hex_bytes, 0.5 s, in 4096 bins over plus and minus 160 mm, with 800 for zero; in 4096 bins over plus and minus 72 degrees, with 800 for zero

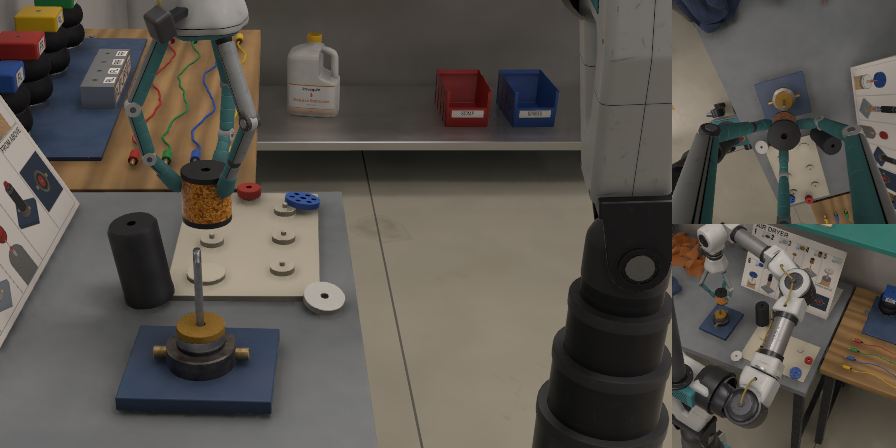R -115 396 877, 0 100 0, -69 0 72, 40, tips 0 -26 198, 23 14 199, -24 13 199. Base. Camera 606, 1 45 89, 100 -2 0

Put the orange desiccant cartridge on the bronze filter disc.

8EE7828B9800800800DAA800800800800800800800800800800800800
